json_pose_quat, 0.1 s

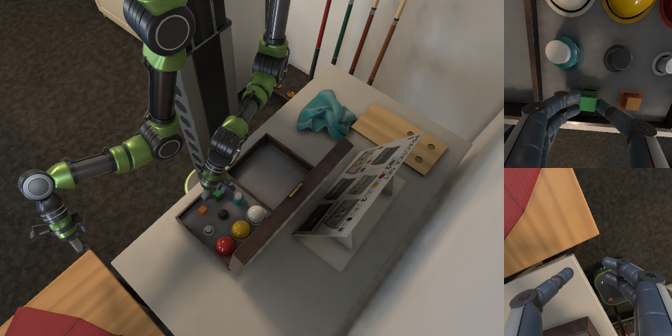R 62 -671 133, 0 0 -100, -94 34 0, 42, tips 0 -30 145, 12 29 146, -12 29 146. L 223 -280 59, -1 0 -100, 0 -100 0, 19, tips 0 18 145, 12 -18 146, -12 -18 146. Base. Camera 683 -572 1120, -35 36 -86, 74 67 -3
{"right": {"position": [0.062, -0.671, 0.133], "rotation": [0.001, -0.573, 0.819, -0.002], "gripper": 0.042, "thumb": [0.000, -0.030, 0.145], "index": [0.012, 0.029, 0.146], "middle": [-0.012, 0.029, 0.146]}, "left": {"position": [0.223, -0.280, 0.059], "rotation": [0.001, -1.000, 0.000, 0.003], "gripper": 0.019, "thumb": [0.000, 0.018, 0.145], "index": [0.012, -0.018, 0.146], "middle": [-0.012, -0.018, 0.146]}, "base": [0.000, 0.000, 0.000]}

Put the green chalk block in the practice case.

{"right": {"index": [0.012, 0.029, 0.147], "middle": [-0.012, 0.029, 0.147]}, "left": {"position": [0.223, -0.280, 0.054], "gripper": 0.004, "thumb": [0.000, 0.011, 0.142], "index": [0.012, -0.013, 0.145], "middle": [-0.012, -0.011, 0.145]}}
